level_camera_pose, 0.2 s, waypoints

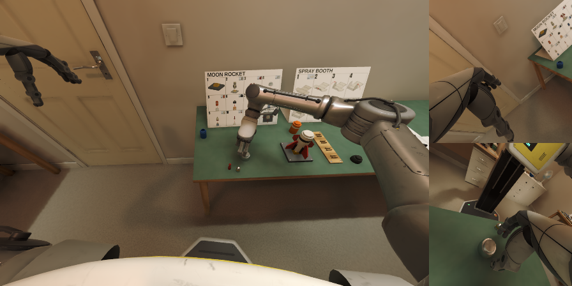R 145 526 422, -1 100 0, -46 0 -89, 59, tips 12 13 134, 26 89 135, 7 88 135, -11 43 71. L -441 208 378, 0 100 0, -9 0 -100, 104, tips 9 10 133, 25 -112 135, 7 -113 135, -11 -113 131. Base. Camera 591, 0 76 65, 100 0 0
R536632356499600500454500411059t500500500i500500500m500500500r500500500 L390552345500600500491500400104t500500500i500500500m500500500r500500500 B500500500

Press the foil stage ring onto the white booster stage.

R536632356500600501454500411059 L390552344500600500491500400104
